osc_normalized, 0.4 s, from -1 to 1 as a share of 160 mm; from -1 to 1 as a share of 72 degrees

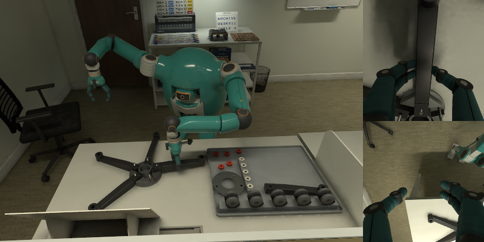R 284 -472 192, 1 0 -100, -35 94 0, 67, tips 0 -43 145, 12 41 147, -12 42 147. L 506 68 41, -4 3 -100, 86 51 -2, 26, tips 0 22 144, 12 -20 146, -12 -20 146. Base. Camera 1303 390 872, -78 -28 -56, -32 95 -3

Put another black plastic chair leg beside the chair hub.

[0.000, 0.000, 0.000, 0.000, 0.000, 0.000, -0.06, 0.000, 0.000, 0.000, 0.000, 0.000, 0.000, 0.000, 0.000, 0.000, 0.000, 0.001, -0.078, -0.024, -0.017, 0.000, 0.83, 0.000, 0.000, 0.000, 0.000, 0.000, 0.000, 0.000, 0.000, 0.000, 0.000, 0.000, 0.000]
